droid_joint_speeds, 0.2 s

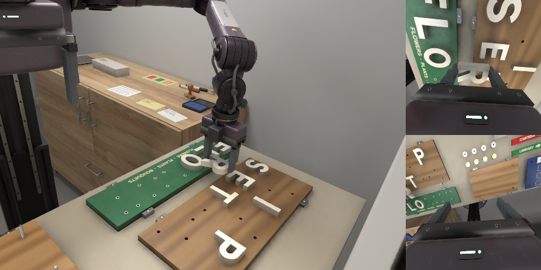R joints 157 3 -141 109 -27 51 -165, 434 -34 322, 0 0 -100, 0 -100 0, 110. L joints 94 76 -115 106 -69 -6 39, 402 390 61, 1 0 -100, 98 18 1, 69. Torso joints 886. Base. Camera 851 -98 479, -65 60 -46, 64 76 9

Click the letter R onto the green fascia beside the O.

[0.00, 0.00, 0.00, -0.01, 0.00, 0.00, 0.00, 0.00, -0.10, 0.23, 0.03, 0.76, -0.04, -0.33, 0.49, 0.50, 0.000, 0.000, 0.000, 0.00]
